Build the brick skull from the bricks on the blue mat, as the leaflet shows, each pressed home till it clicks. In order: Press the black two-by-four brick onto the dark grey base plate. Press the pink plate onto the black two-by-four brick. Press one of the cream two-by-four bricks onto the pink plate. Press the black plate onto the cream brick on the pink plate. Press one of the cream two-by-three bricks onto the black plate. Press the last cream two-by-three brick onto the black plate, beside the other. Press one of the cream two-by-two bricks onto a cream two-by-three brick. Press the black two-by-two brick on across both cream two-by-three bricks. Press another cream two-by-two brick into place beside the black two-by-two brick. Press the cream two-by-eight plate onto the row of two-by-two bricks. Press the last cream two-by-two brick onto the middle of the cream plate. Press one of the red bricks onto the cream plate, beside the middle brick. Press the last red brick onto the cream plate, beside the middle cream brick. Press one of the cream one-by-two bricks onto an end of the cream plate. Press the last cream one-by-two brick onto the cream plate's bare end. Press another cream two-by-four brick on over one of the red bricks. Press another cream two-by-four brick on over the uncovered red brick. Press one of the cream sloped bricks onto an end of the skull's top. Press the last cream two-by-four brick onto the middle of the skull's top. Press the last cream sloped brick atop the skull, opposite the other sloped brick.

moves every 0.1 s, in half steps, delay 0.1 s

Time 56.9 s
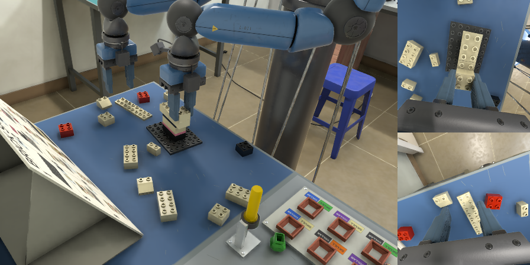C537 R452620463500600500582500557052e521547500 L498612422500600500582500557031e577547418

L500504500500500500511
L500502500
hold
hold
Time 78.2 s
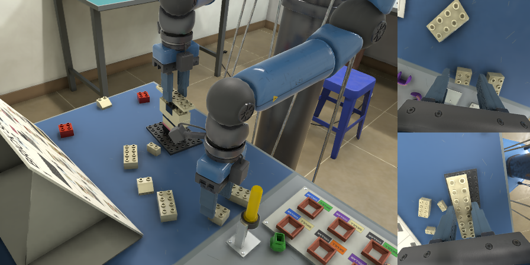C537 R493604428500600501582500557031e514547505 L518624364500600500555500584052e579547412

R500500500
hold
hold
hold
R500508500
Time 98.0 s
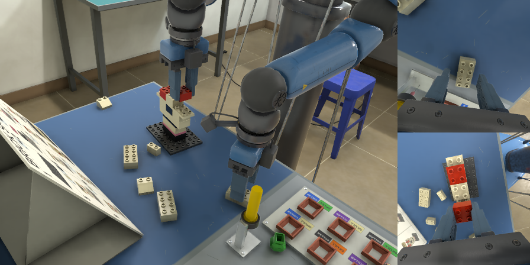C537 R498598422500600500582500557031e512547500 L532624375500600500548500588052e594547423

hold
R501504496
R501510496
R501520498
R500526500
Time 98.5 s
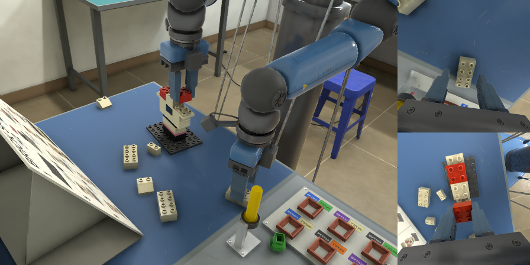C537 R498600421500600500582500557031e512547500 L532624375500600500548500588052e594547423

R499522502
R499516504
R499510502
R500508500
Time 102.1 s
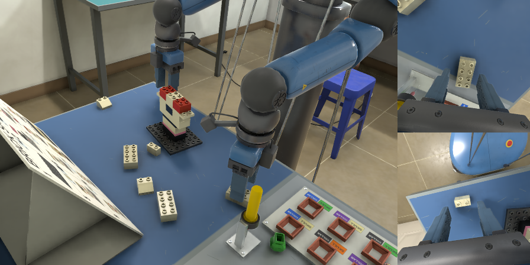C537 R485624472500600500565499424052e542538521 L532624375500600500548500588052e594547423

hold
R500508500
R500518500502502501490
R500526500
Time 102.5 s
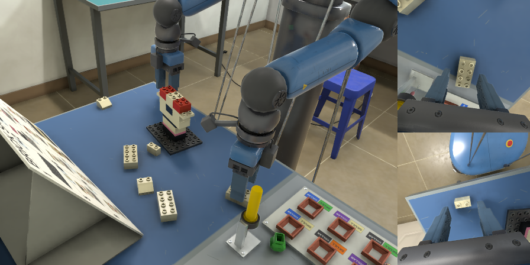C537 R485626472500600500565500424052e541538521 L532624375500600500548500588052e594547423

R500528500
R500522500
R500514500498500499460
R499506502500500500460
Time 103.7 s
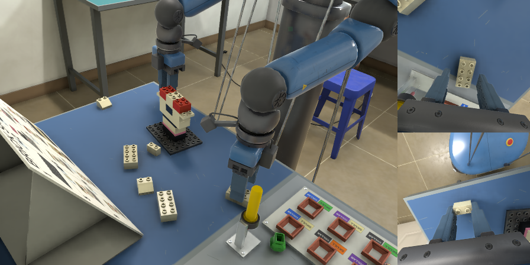C537 R487622470499600500565500424031e540538525 L532624375500600500548500588052e594547423

R541434445501468498500
R544436434501454498500
R542440425501442498500
R538446417501438498500
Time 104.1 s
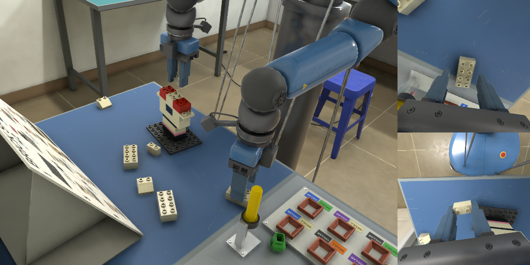C537 R496608457500600500586501449031e525539530 L532624375500600500548500588052e594547423

R535450414498436499500
R528456408498436499500
R523462405501438498500
R514470402501438498500
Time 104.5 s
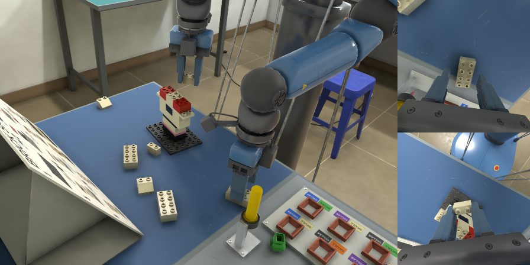C537 R502598437500600500600500494031e514545516 L532624375500600500548500588052e594547423

R505478402500438500500
R500492413500438500500
R495502430500440500500
R494512455498448499500
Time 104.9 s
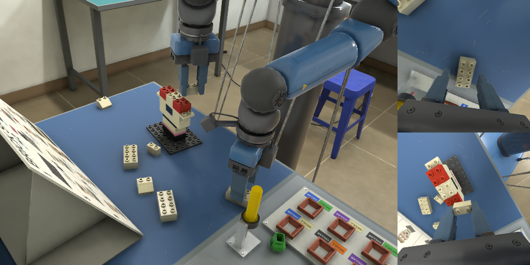C537 R503596418500600501591500540031e512548497 L532624375500600500548500588052e594547423

R496516476498460499500
R500510494500478500500
R500502500
hold
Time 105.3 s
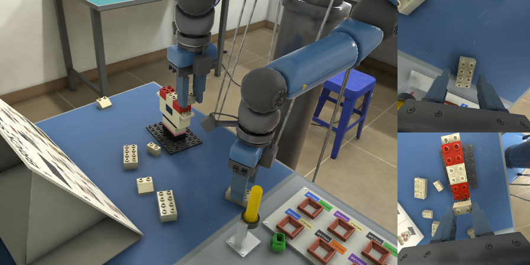C537 R502598415500600500582500557031e511548494 L532624375500600500548500588052e594547423

hold
R501504498
R503510497
R503520497
R500526500
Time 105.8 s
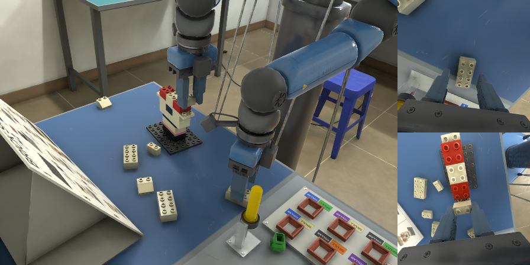C537 R503601414500600501582500557031e511547493 L532624375500600500548500588052e594547423

R499522502
R499516502
R499510502
R499508502
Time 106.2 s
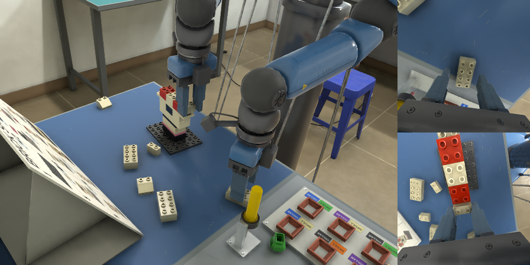C537 R503604415500600500582500557031e511547494 L532624375500600500548500588052e594547423

R499508502
R499512502
R499516502
R499518502498500499500
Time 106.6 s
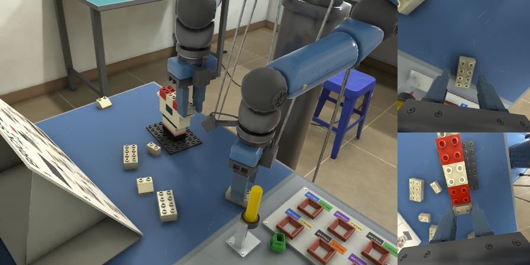C537 R503604415500600501582500557031e511547493 L532624375500600500548500588052e594547423

R499520502
hold
hold
R499510502
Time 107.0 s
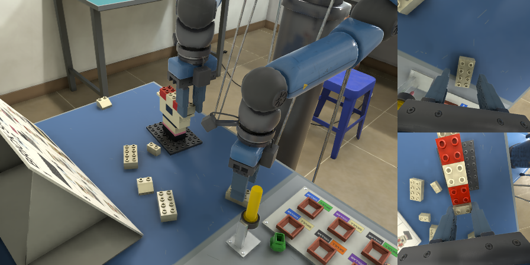C537 R503604414500600500582500557031e511547494 L533624375500600500548500588052e594547423

R499500502
R499500504
R499502504
hold
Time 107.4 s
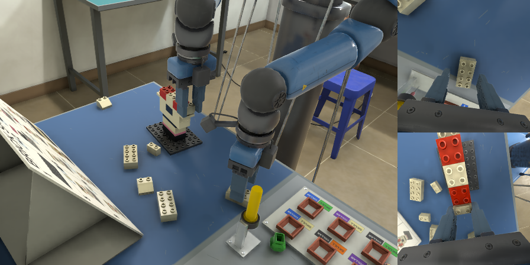C537 R502604415500600499582500557031e511548495 L532624375500600500548500588052e594547423

hold
R500502500
hold
R500504500
R500506500
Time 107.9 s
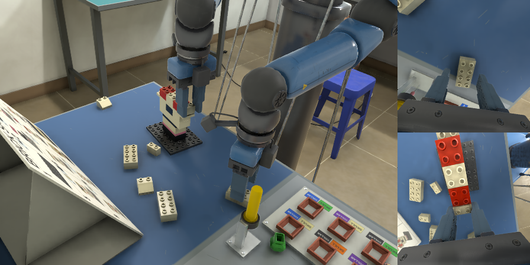C537 R503605415500600500582500557031e511548495 L532624375500600500548500588052e594547423

R500510500
R500510500
hold
hold
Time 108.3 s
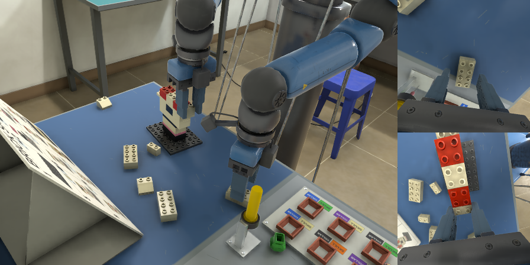C537 R503606415500600500582500557031e511547494 L532624375500600500548500588052e594547423

R500504500500500500510
R500502500500500500512
hold
hold
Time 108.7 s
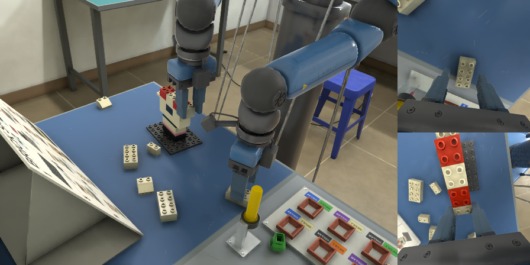C537 R503606415500600500582500557043e511548495 L532624375500600500548500588052e594547423

hold
R500498500
R500490500
R500482500
R500476500
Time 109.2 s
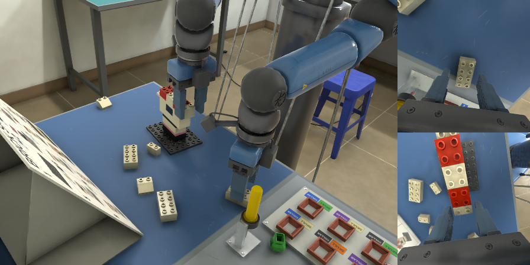C537 R503604415500600500582500557043e511548495 L532624375500600500548500588052e594547423

R498468499500496500496
R490462497500484500500
R481462494500470500500
R467476491500456500500
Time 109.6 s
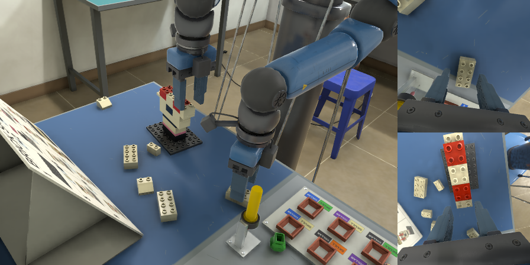C537 R500596414500600499575500566039e511547493 L532624375500600500548500588052e594547423

R456494487500446500500
R451510488502440501500
R453522489501440502500
R460530488499440502500
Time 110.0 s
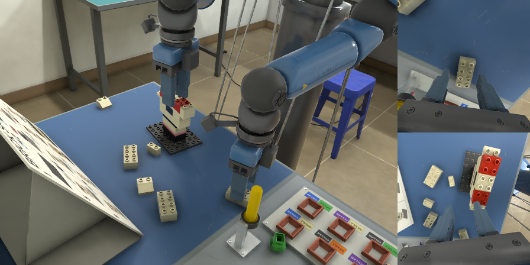C537 R492597412500600500545500589039e510547489 L532624375500600500548500588052e594547423

R465534490500440500500
R471540492500440500500
R475544493499440502500
R480548496499440502500
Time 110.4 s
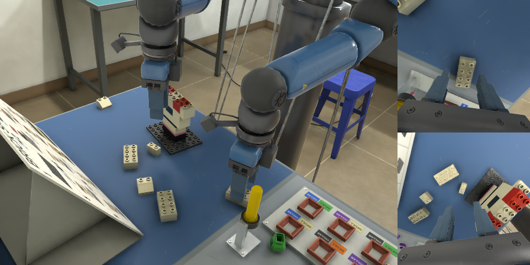C537 R484605410500600500501500600039e508547485 L532624375500600500548500588052e594547423

R486548498498440499500
R490548497498440499500
R494548498499438502500
R496544499499440502500
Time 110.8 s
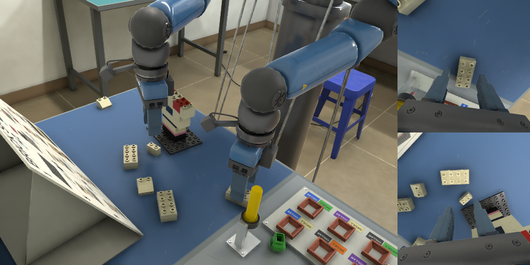C537 R481616409500600500457500590039e507547484 L532624375500600500548500588052e594547423

R498536499500442500500
R500524500500450500500
R500516500500462500500
R500508500500478500500
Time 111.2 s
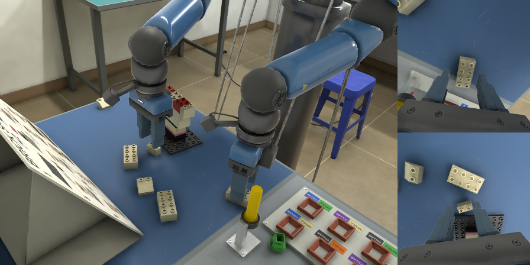C537 R481623409500600500425500566039e507547482 L532624375500600500548500588052e594547423

hold
hold
R502508501
R502518501
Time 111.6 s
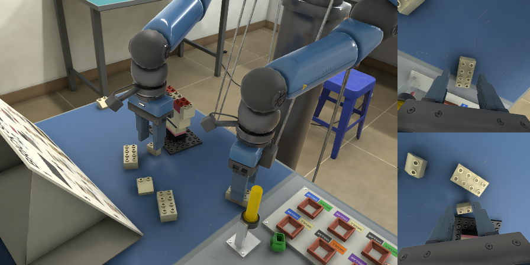C537 R481625409500600500421500561039e507546482 L532624375500600500548500588052e594547423

R500526500
R500528500
R500522500
R500514500498498499462
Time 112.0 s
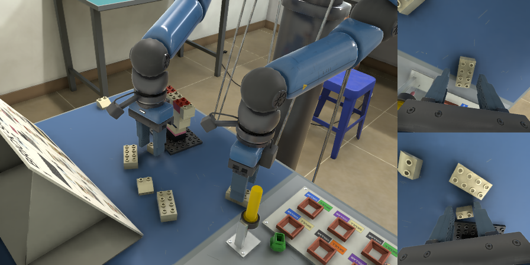C537 R481630409500600500421500561039e506546480 L532624375500600500548500588052e594547423

hold
R499502502
hold
hold
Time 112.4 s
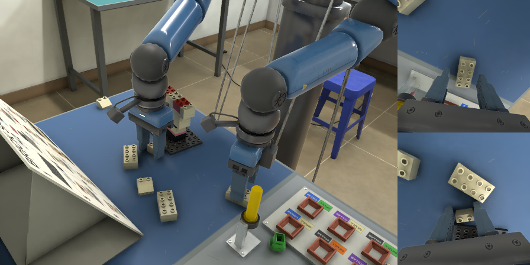C537 R481631409500600499420500561032e506546481 L532624375500600500548500588052e594547423

hold
R502498501
R502492501
R500482500
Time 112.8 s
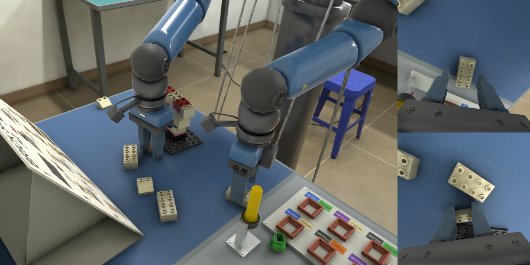C537 R481630409500600500420500561031e506546481 L532624375500600500548500588052e594547423

R500472500
R499464504500504500500
R493456510500516500500
R487450517502530501500
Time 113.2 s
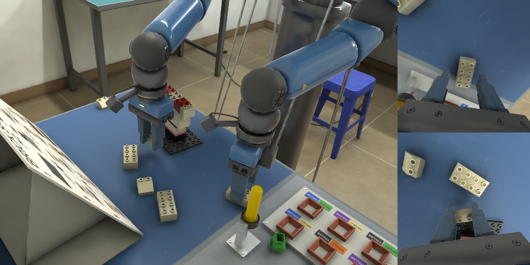C537 R481623410500600499424501565031e507547484 L532624375500600500548500588052e594547423

R485450525502546501500
R485452529500556500500
R487454532500558500500
R488454534500560500500
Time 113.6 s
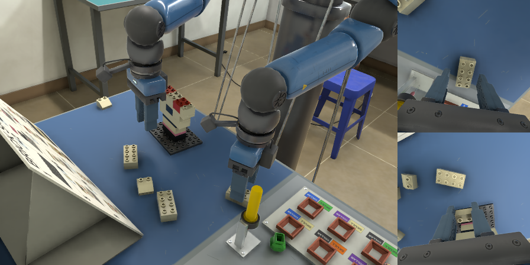C537 R477612416500600499454501589031e509547490 L532624375500600500548500588052e594547423

R491456537500560500500
R493458538501560498500
R499460541502560499500
R502462542502560501500
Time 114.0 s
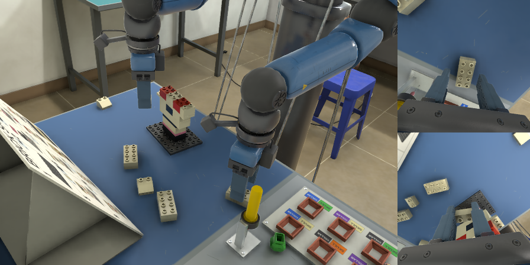C537 R476603424500600500499500600031e512548496 L532624375500600500548500588052e594547423

R510466545500560500500
R516470546500560500500
R524478548500558500500
R528486546501558498500
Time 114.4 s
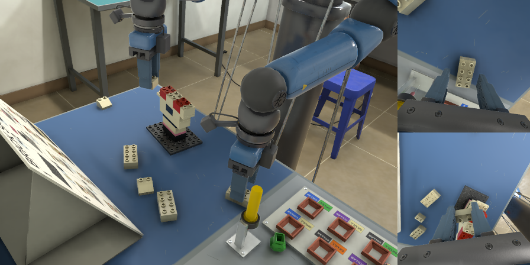C537 R479596435500600499543501590031e517547505 L532624375500600500548500588052e594547423

R529498537501560498500
R526510526502560501500
R516514515500550500500
R507514506500538500500
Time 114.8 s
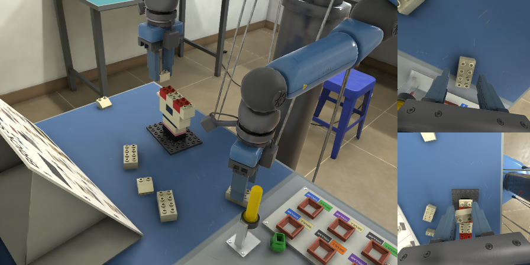C537 R484597441500600499576501565031e520545512 L532624375500600500548500588052e594547423

R502508501501522498500
hold
R500500500500500500500
hold
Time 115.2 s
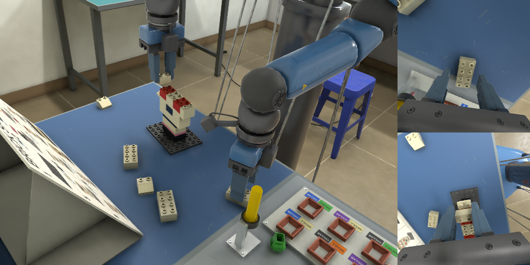C537 R484598441500600500582500557031e520545512 L532624375500600500548500588052e594547423

hold
R498504501
R497510503
R499520502
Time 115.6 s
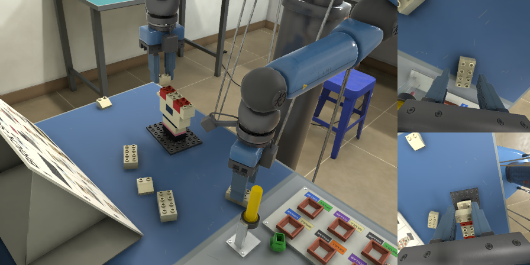C537 R484599441500600500582500557031e520545513 L532624375500600500548500588052e594547423

R500526500
R500522500
R501514498
R501510498
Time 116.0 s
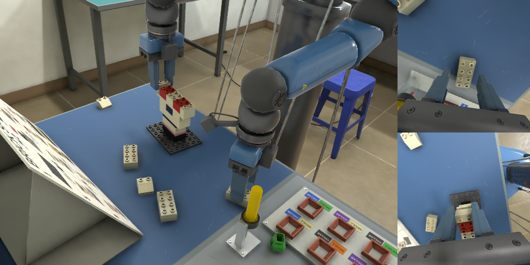C537 R484604441500600500582500557031e520545513 L532624375500600500548500588052e594547423

R501508498
R502508501
R500512500 L500500500
R500516500
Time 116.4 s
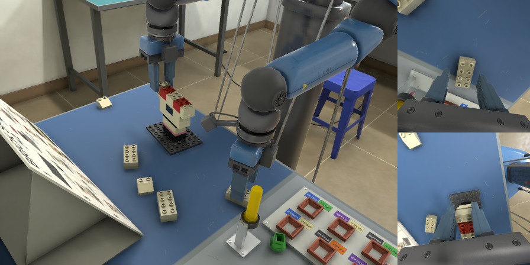C537 R484605441500600500582500557031e520545512 L532624375500600500548500588052e594547423

R502518501
hold
hold
R502510501
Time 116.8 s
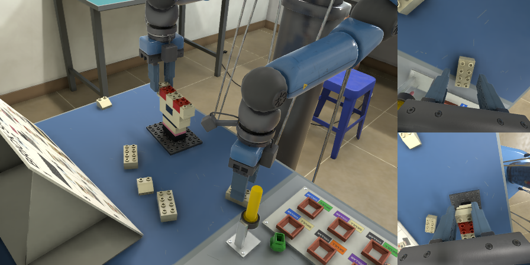C537 R484605441500600500582500557031e520545512 L532624375500600500548500588052e594547423

R499500502
hold
R501502502
hold
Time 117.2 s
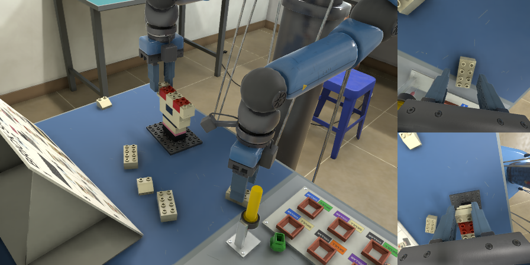C537 R484605441500600500582500557031e520545513 L532624375500600500548500588052e594547423

hold
hold
R500502500
R500504500
R500506500
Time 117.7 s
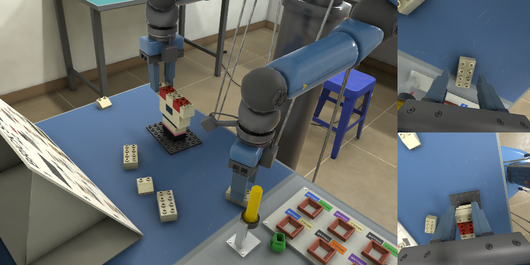C537 R484605441500600500582500557031e520545513 L532624375500600500548500588052e594547423

R500510500
R500510500
R500508500
hold
hold
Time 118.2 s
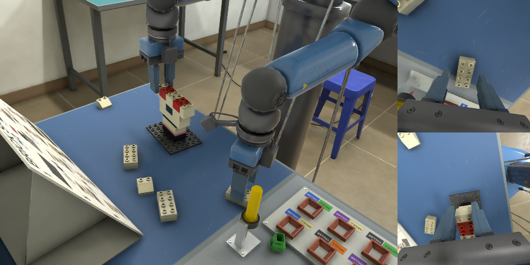C537 R484606441500600500582500557031e520545513 L532624375500600500548500588052e594547423

R500504500500500500510
R500502500500500500512
hold
hold
hold
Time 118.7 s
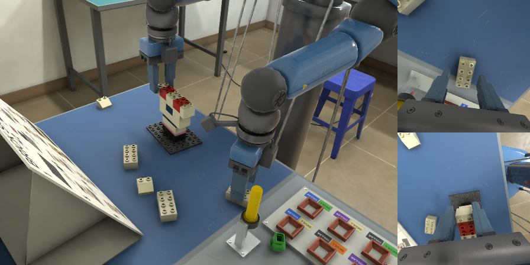C537 R484606441500600500582500557043e520545513 L532624375500600500548500588052e594547423

R500496500
R500486500
R499472498
R496462486500504500500
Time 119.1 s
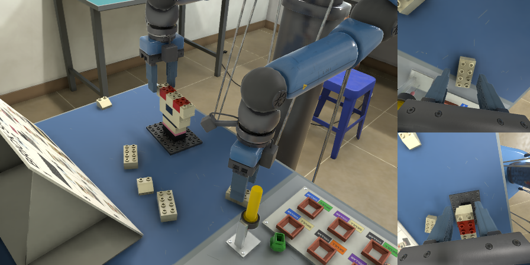C537 R484603441500600500582500557043e520545513 L532624375500600500548500588052e594547423

R489458472500508500510
R478472446500514500500
R469492420500518500500
R467512413502518501500
